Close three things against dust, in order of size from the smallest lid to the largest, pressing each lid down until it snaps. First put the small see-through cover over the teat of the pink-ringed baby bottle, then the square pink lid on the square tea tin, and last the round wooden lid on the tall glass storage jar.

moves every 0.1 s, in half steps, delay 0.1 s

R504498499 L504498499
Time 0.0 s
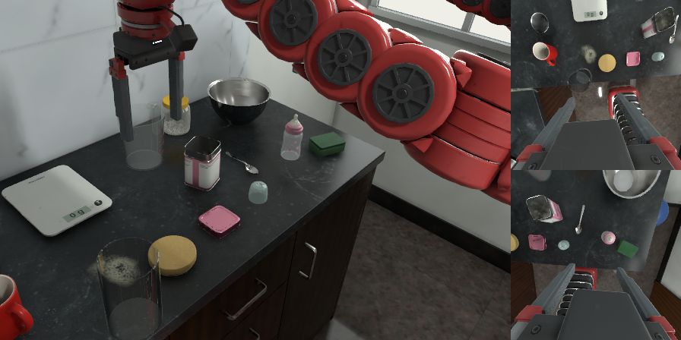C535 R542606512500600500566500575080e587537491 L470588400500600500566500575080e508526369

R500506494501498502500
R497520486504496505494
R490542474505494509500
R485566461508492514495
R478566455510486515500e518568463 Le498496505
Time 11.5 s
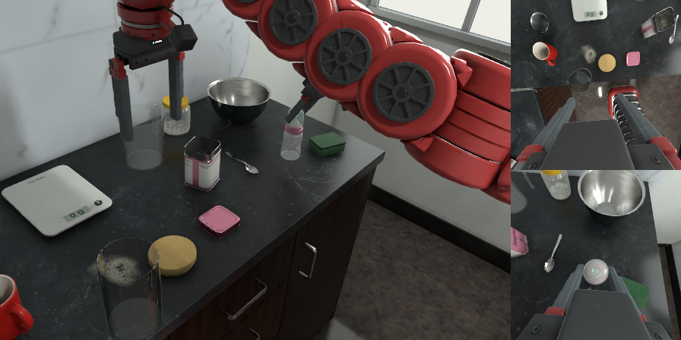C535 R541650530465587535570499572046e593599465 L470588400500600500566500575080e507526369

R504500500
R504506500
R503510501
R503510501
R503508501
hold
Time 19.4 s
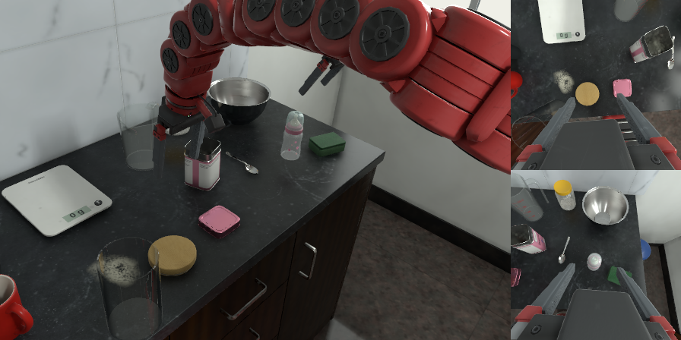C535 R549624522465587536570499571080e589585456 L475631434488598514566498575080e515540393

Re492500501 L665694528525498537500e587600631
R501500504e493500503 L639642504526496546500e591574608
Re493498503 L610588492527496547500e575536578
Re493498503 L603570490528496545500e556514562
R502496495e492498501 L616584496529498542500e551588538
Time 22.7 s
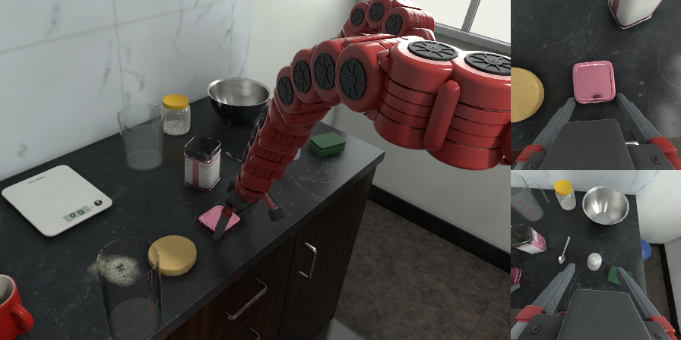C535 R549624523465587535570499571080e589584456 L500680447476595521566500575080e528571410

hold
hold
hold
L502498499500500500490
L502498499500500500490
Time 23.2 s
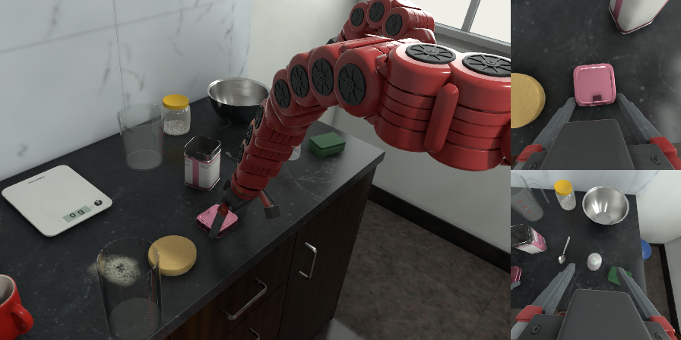C535 R549624523465587535570500571080e589584456 L499679448476595521566500575080e527571410

L502498499500500500490
L502498499500500500490
L502498499500500500490
L502498499500500500490
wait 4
L504496499
hold
hold
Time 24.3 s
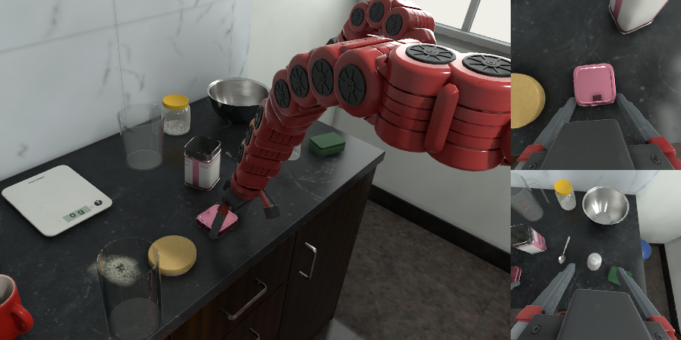C535 R549624523465587535570500571080e589584456 L499679448476595521566500575078e527571410

hold
R509498490 L503484501
R517498483 L501470504500498500500
R531498469e497500465 L498444511500494500500
R541498461e496494452 L497422520500490500500e520440518
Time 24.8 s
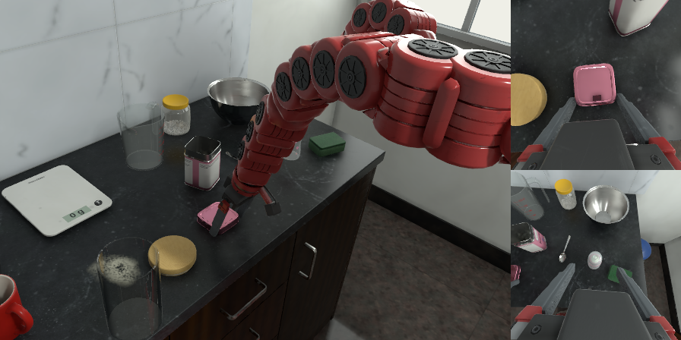C535 R551624520465586535570500571080e590584453 L499675449476595521565500576078e528567411

R539496461e496490452 L495400532500484500500e530418544
R530496471e498488467 L489384545500478500500e532402565
R518498485e498492484 L486376559500474500500e526408561
L489396554497478499500e515432544
L495438532497486499500e503464525
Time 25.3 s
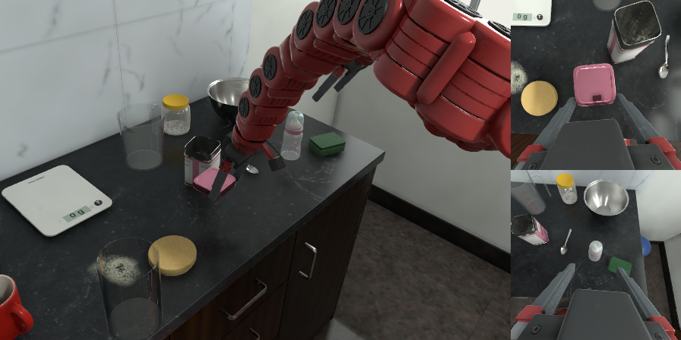C535 R557624515464586535570500571080e589583445 L496652458473595517553500585078e535550419

L499472513
R500496496
hold
hold
R502498499
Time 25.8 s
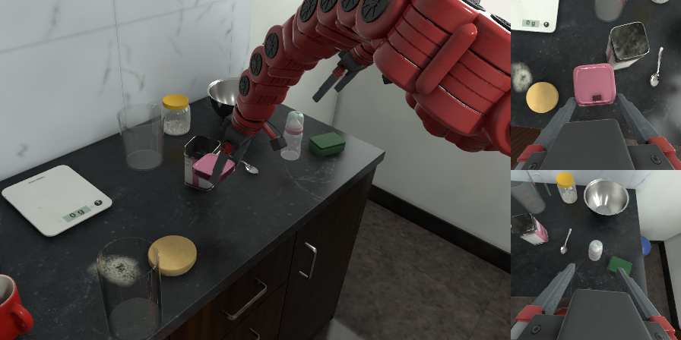C535 R557624515465587535570499571080e589583445 L496649460473595516550500586078e535548420

hold
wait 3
L499492509500498500500
L498486522500496500500
L495476547500494500500e486500529
L489468566500492500500e480514527
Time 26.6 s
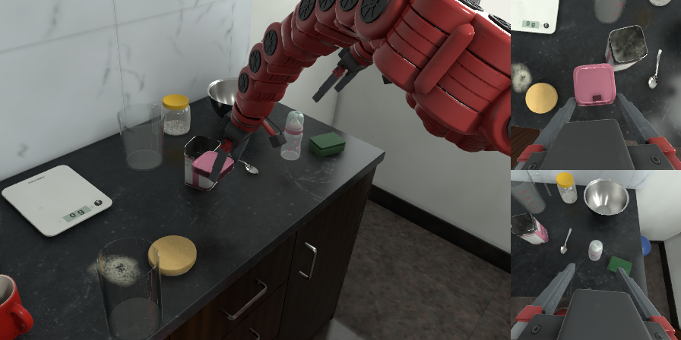C535 R557624515465587535570499571080e589583445 L495648463473595515549500587078e534547423

L482462582501488502500e479532528
L478460588503486501500
L476458587503486503500
L478464577503488501500
L484472560501490504500
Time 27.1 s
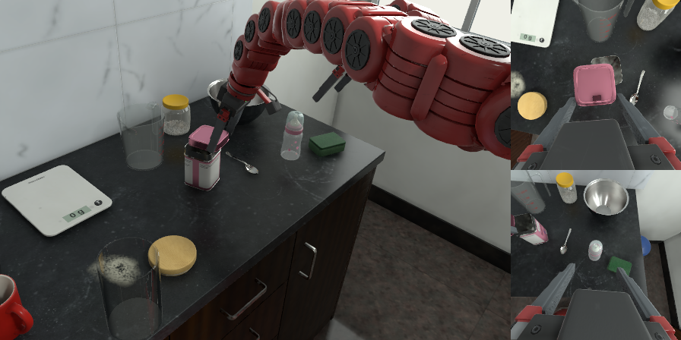C535 R557624515465587535570500571080e589583445 L491640482472595513541499591078e532555432

L489482539
L495488521500496504500
hold
hold
hold
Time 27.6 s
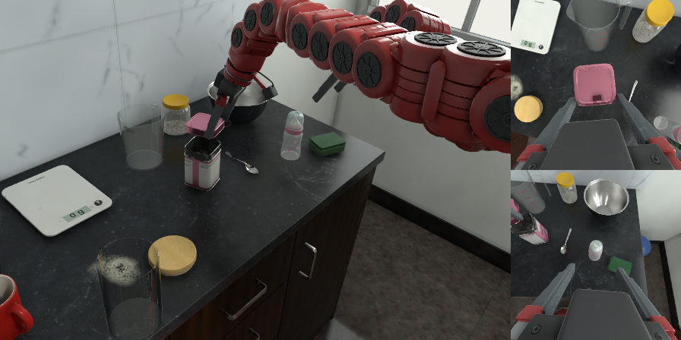C535 R557624515465587535570500571080e589583445 L489638488470595511537500593078e534559438

L504496499
hold
hold
hold
hold
hold
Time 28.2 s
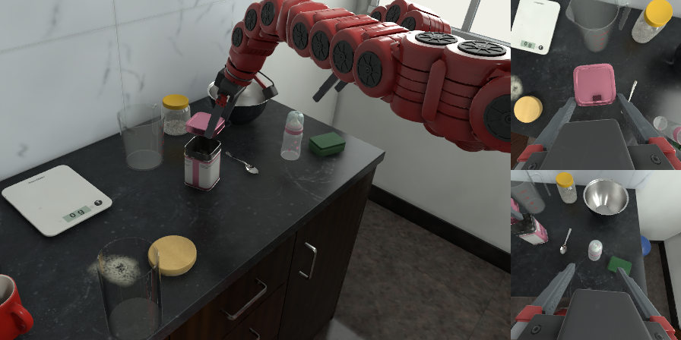C535 R557624515465587535570500571080e589583445 L489638488470595512537500593078e535559438

hold
hold
L503496492
hold
hold
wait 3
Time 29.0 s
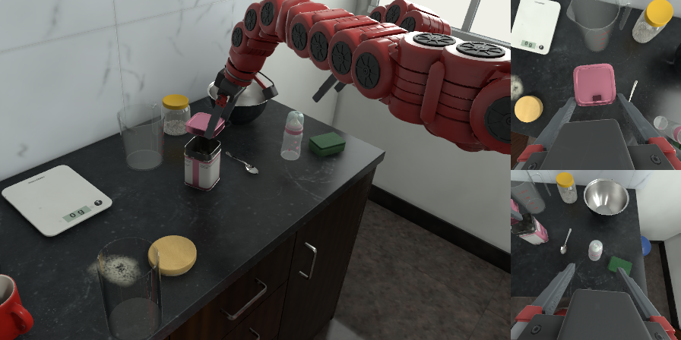C535 R557624515465587535570500571080e589583445 L489637487470595512537500593078e534559437

Le505520502
Le509534501
Le514542503
L502502495e514534508
L502500495500500500500e511522513
Le511510513
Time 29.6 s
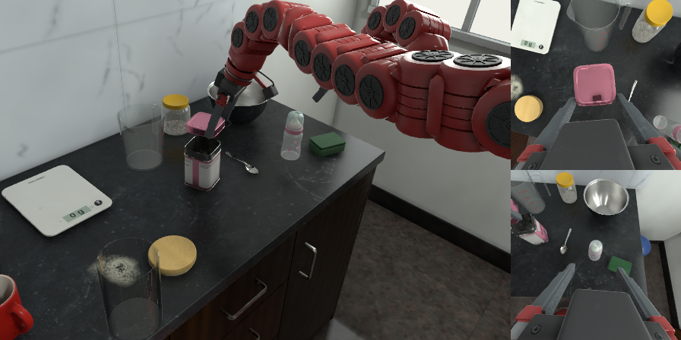C535 R557624515465587535570500571080e589583445 L489637487471595512537500593078e537567437

hold
hold
hold
hold
Re500502504 Le495492504
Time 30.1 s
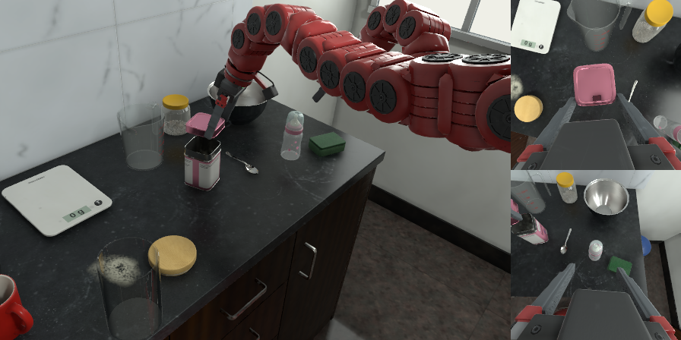C535 R557624515465587535570500571080e589582445 L489637487471595512537500593078e539568438

R502500499
R501504497e499508503 Le495496504
R501510497e499514503 L501496497e495500504
R501516497e499520503 Le496506506
R501522497e500526504 Le496508506
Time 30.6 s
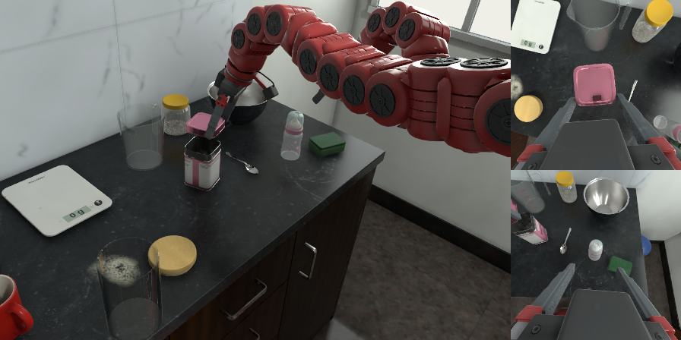C535 R557626515465587535570500571080e589585445 L489637487471595512537500593078e539570438

R501528497e500532504 Le496510506
R502534499e499536503 L500494500e496510506
R501540497e499542503 Le494512507
R501544497e499544503 Le494512507
R501546497e501548502 Le494512507
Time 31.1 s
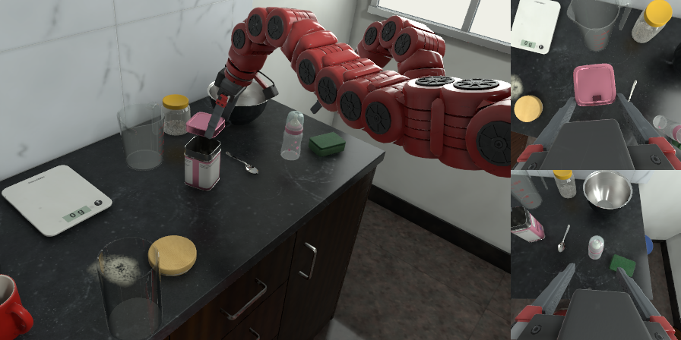C535 R557634515465587535570500571080e589593445 L489637487471595512537500593078e539575438

R502548499e501548504 Le494512507
R502548499e501550504 Le494510507
R502546499e501546504 Le494508507
R504538499e499542503 Le493506505
R501538497e499542503 Le493508505
